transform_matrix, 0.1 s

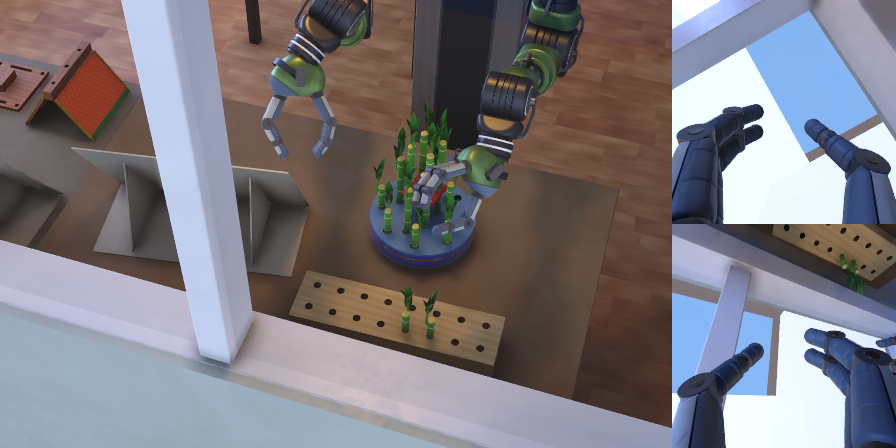R 658 -71 426, 59 28 -75, -52 85 -9, 41, tips 0 -29 146, 12 28 147, -12 28 147. L 675 168 382, 89 -41 -18, 9 56 -83, 41, tips 0 30 146, 12 -29 147, -12 -28 147. Base. Camera 1700 464 1602, -59 -27 -76, -39 92 -2
right matrix: -0.615 -0.520 0.593 0.658 -0.448 0.849 0.280 -0.071 -0.649 -0.094 -0.755 0.426; gripper: 0.041; thumb: 0.000 -0.029 0.146; index: 0.012 0.028 0.147; middle: -0.012 0.028 0.147
left matrix: -0.438 0.085 0.895 0.675 -0.723 0.558 -0.407 0.168 -0.534 -0.825 -0.183 0.382; gripper: 0.041; thumb: 0.000 0.030 0.146; index: 0.012 -0.029 0.147; middle: -0.012 -0.028 0.147
base: 0.000 0.000 0.000

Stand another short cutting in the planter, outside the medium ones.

right matrix: -0.614 -0.520 0.593 0.658 -0.449 0.849 0.280 -0.071 -0.649 -0.094 -0.755 0.427; thumb: 0.000 -0.030 0.146; index: 0.012 0.029 0.146
left matrix: -0.473 0.097 0.876 0.675 -0.680 0.592 -0.433 0.167 -0.561 -0.800 -0.214 0.376
